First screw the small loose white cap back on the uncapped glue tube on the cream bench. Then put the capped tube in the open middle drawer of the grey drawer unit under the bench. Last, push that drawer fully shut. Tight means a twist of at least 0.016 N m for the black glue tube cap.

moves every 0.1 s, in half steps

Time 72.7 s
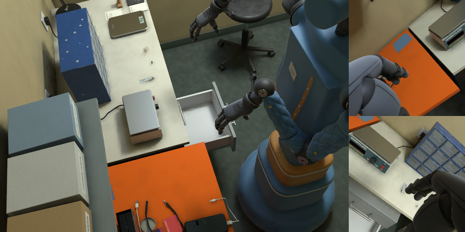C557 R506806560500600500403500476096t517487622i529606624m506607625r482607621e602769590 L527806440500600500597500524096t517513622i529394623m506393625r482393621e593808402

R503496499 L503498499r500501500
R489492495500508500500 L489486488503506507500t500495502i499506501m500506500r501506500e488496475
R465484491500520500500 L465468473508516517500t500489502i499511501m500512500r501512500e475492443
R445478486500534500500 L445454457514528530500i499511501m500512500r501512500e480490410
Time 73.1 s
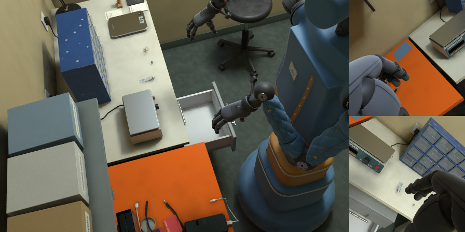C557 R501805559500600500401500486096t517487622i529606624m506607625r482607621e598768591 L521802436492600504598508516087t517506624i528403625m506401625r483402621e590807396

R433474482500548500500 L435446450516540544500t500489500i499512500m500512500r501512500e491480368
R434472483502554501500 L438444452515544550500t500490500i499512500m500512500r501512500e510476361
R442474486502552501500 L446448455513542549500t500490500i499511500m500512500r501512500
R452478490499546502500 L455456463511536545500t500489500i500505500m500510500r500505500
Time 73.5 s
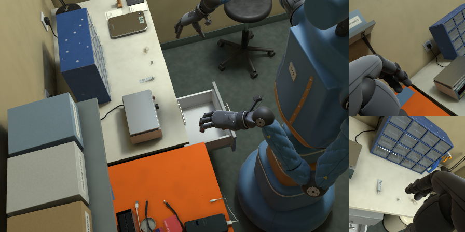C557 R487800556501600500403501524096t517487622i529606623m506607625r482607621e579759593 L507791427462590521590541488061t517494624i527416625m506415625r484416621e591803370

R461482494499538502500 L465466470506528538500t500496500i500505500m500505500r500505500
R469486496501530503500e448492488 L470474476504520531500t500497500m500503500r500503500
R472486496501526503500e457538474 L469474475504518531500t500497500
R468486491500526500500 L465472473502518530500t500495500i500502500m500502500
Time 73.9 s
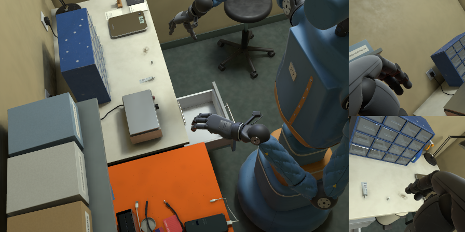C557 R479797555500600500411500546096t517487622i529606623m506607625r482607621e567756591 L499785422446578530575562475052t517488624i527420625m506419625r484419621e595799358

R463482488500526500500 L464468471500516529500t499500500i500501500m500501500
R463484488500522500500 L464468471501514524500t500498500i500502500m500501500
R472486491500514500500 L472474477500510519500t500500499i500500499m500499500
R489490495 L487486487t500499500i500499500
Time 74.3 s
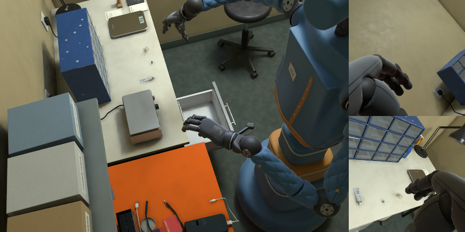C557 R472795553501600500419501558096t517487622i529606623m506607625r482607621e556765582 L491779417437569535562572468049t517486624i526421624m506420625r484419621e594792349

L499496497501500503500i500499500
L504498501
hold
R501498498 Lm500501500
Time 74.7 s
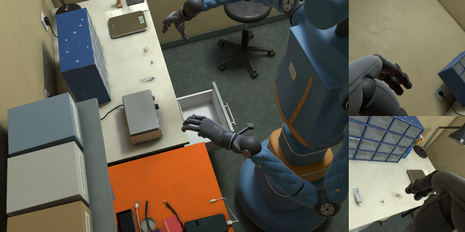C557 R472795553500600500419500558096t517487622i529606623m506607625r482607621e556765582 L491779417436569535561573469050t517486624i527420625m506419625r484419621e594792349

hold
L504496498
hold
hold
L504498498
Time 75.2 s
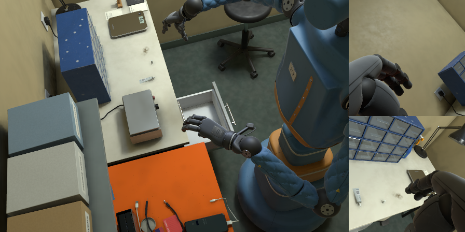C557 R472795553500600500419500558096t517487622i529606623m506607625r482607621e556765582 L491779417437569535561573469050t517486624i527420625m506420625r484419621e594792349

hold
hold
R503500499 L503502499
R503510499e498520496 L503512499e498512499
R504522498e497538493 L503522499e496526499
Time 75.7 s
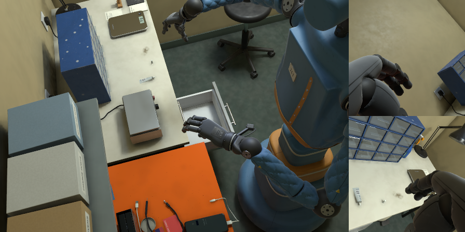C557 R472797553500600500419500558096t517487622i529606623m506607625r482607621e556767582 L491781417437569535561572469050t517486624i527420625m506420625r484419621e594793349

R502532497e495548492 L501530498e496536499
R501536498e497550493 L501536498e497542501
R503544499e499554494 L504546498e501546503
R503548499e499554494 L504548498e502548501
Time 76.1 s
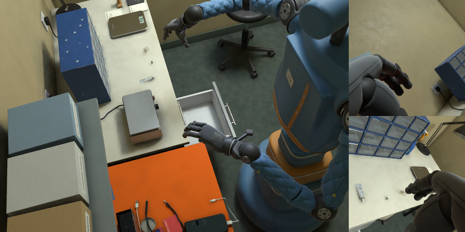C557 R472807553500600500419500558096t517487622i529606623m506607625r482607621e556777581 L491791417437569535562572469050t517486624i527420625m506420625r484419621e594802349

R503544499e496550495 L503544499e497546501
R503540499e495548497 L503540499e496546499
R503538499e495548497 L503540499e494546501
R502538497e495548497 L501540498e494546501
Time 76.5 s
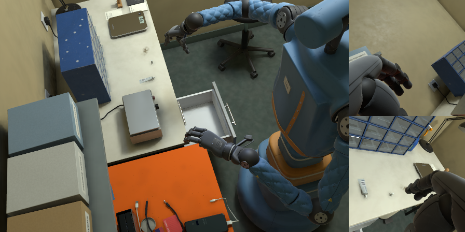C557 R472816553500600500419500558096t517487622i529606623m506607625r482607621e556788580 L491801417437569535561572469050t517486624i527420625m506420625r484419621e594813349

R502540497e495548497 L501540498501500498500e496544499
R503538499e495546497 L503538499e496544499
R503538499e495546497 L503538499e496544499
R503538499e495546497 L503538499e496544499
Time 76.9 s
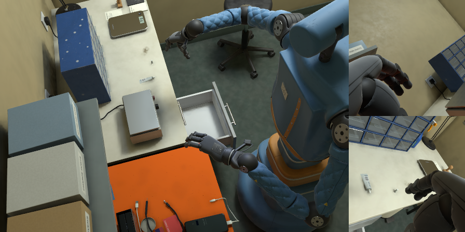C557 R471825553500600500419500558096t517487622i529606623m506607625r482607621e555798580 L491809417437569535562572469050t517486624i527420625m506420625r484419621e593823349

R503538499e495546497 L503540499e496544499
R503536499e494544498 L503538499e496544499
R503536499e494546498 L502538497e496544499
R503538499e495546497 L501538498e496546499
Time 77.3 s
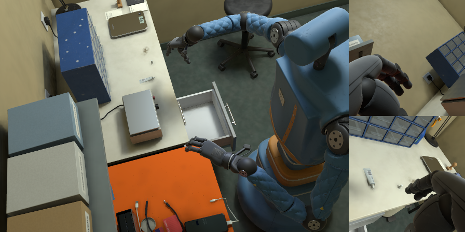C557 R471835553500600500419500558096t517487622i529606623m506607625r482607621e555808580 L491819417437569535562572469050t517486624i527420625m506420625r484419621e593833349

R503538499e495546497 L503538499e496546499
R503536499e494546498 L503536499e496544499
R503534499e492546497 L503536499e494544498
R503538499e493548496 L503538499e494546498
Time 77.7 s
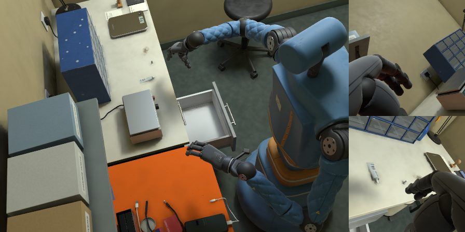C557 R471843553500600500419500558096t517487622i529606623m506607625r482607621e555818580 L491828417437569535562572469050t517486624i527420625m506420625r484419621e592843349

R504538498e493550496 L503538499e496546499
R504536498e493550496 L503536499e496546499
R503532499e493550496 L503534499e493546500
R503528499e492548495 L503528499499500502500e491546499
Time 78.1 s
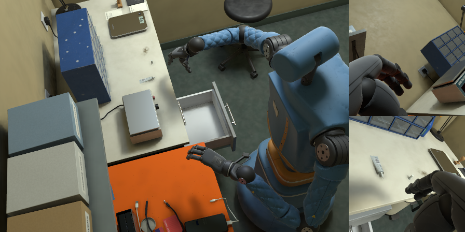C557 R472852553500600500419500558096t517487622i529606623m506607625r482607621e554829579 L491836417437569535562572469050t517486624i527420625m506420625r484419621e591853349

R503518499e492540495 L503518499e489536498
R503506499e493528493 Le493520500
Re497514493 L504498498
hold
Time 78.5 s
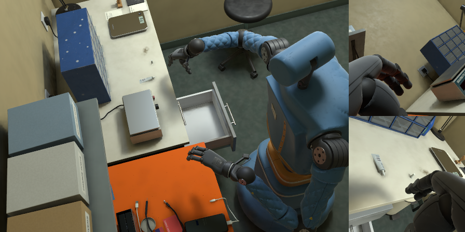C557 R472853553500600500419500558096t517487622i529606623m506607625r482607621e553835578 L491837417436569535561573469050t517486624i527420625m506420625r484419621e590858349

R504500501500502500500
hold
hold
E507494
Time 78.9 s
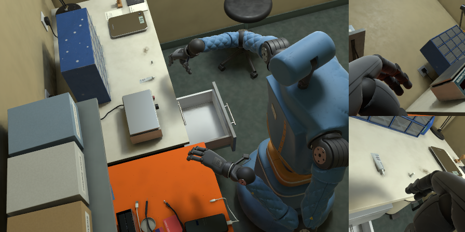C557 R472854553500600500419500559096t517487622i529606623m506607625r482607621e554835578 L491838417437569535562572469050t517486624i527420625m506420625r484419621e590858349

L503498499 E526474
E549452
E561441
E550452
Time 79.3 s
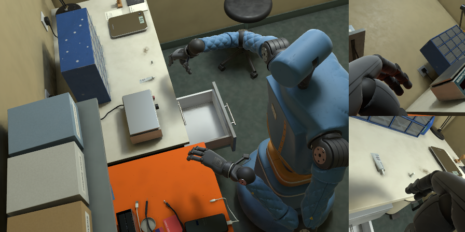C557 R472854553500600500419500559096t517487622i529606623m506607625r482607621e554835578 L491838417437569535562572469050t517486624i527420625m506420625r484419621e590858349

hold
hold
hold
hold
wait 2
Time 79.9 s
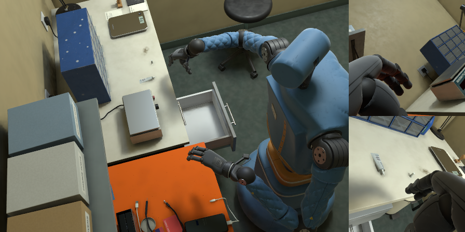C557 R472854553500600500419500559096t517487622i529606623m506607625r482607621e554835578 L491838417437569535562572469050t517486624i527420625m506420625r484419621e590858349

hold
Rm500497500
Rm500480498r501487502
Rm500453484r503461495
Ri500499500m500443461r505439469
Rm500458455r504447451
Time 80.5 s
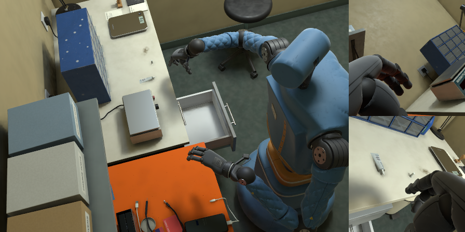C557 R472854553500600500419500559080t517487622i529606624m506562610r485568616e554835578 L491838417437569535562572469050t517486624i527420625m506420625r484419621e590858349

Rm500482466r502472455
hold
Rm500499495r500499492
Rt500501500i500497501r500500494
